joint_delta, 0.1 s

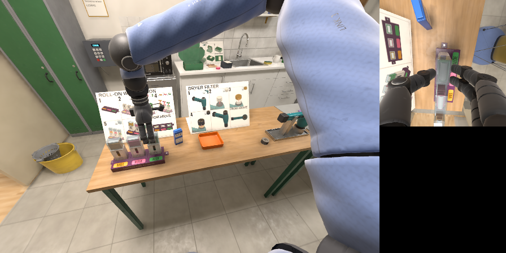R joints 124 11 -109 114 -65 25 10, 601 109 148, 1 1 -100, -100 -7 -1, 30, tips 0 -27 177, 15 26 178, -15 26 178. Torso joints 553. Base. Head -8 39. Camera 141 -15 560, 77 -11 -63, -15 -99 0

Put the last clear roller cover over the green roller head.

R504501503499497506499511t500493500i500506500m500506500 B500500500
